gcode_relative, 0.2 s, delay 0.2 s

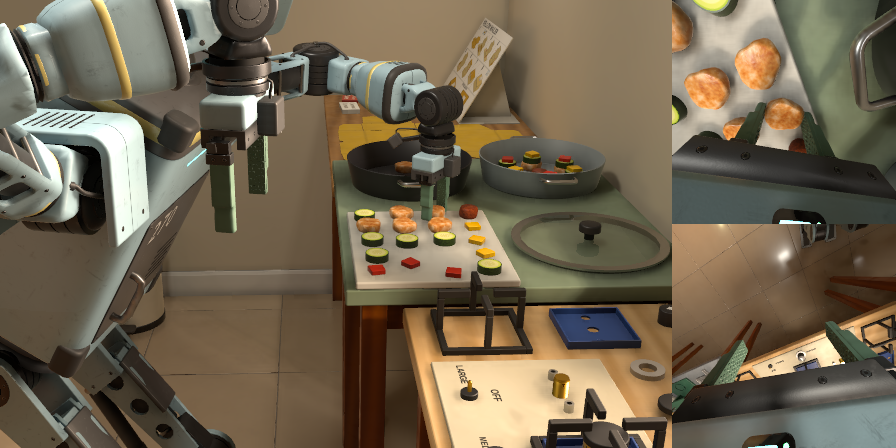R 339 -365 311, 0 0 -100, 0 100 0, 110. L 488 403 29, 0 0 -100, 41 91 0, 50. Base. Camera 606 -1213 629, -18 91 -36, 98 19 0

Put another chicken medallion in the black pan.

T2 G91 G1 X0.1 Y0.1 Z4.9 A0.0 B0.0 C0.0 S46.8
